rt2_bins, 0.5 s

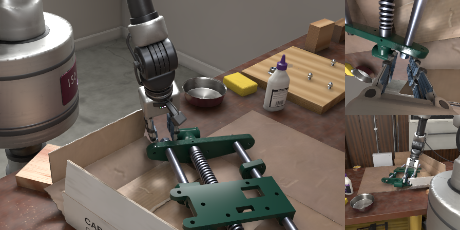R 431 -158 89, 5 34 -94, -92 -35 -18, 36. Camera 490 -1063 718, -3 84 -54, 100 7 4

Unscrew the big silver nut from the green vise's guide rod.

0 126 128 122 133 110 126 179
